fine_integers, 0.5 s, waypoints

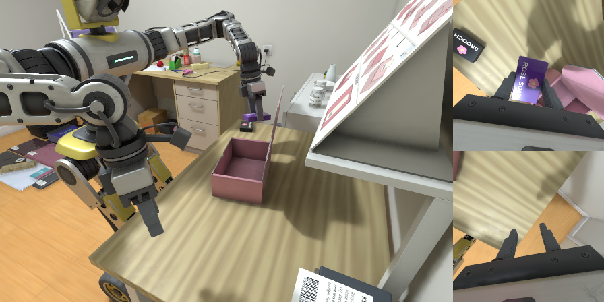R 436 -340 162, 18 0 -98, 70 -71 12, 45. L 456 217 132, 21 -3 -98, 62 -77 16, 52. Base. Camera 666 -561 473, -33 79 -52, 92 38 -1
43559,-34018,16178,28293,11734,2497,4533,45620,21667,13222,28462,10264,2879,5166,0,0,0

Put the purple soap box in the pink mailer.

43572,-34038,16153,28295,11735,2504,4533,46412,9317,12039,30680,3554,3058,4920,1,4,2
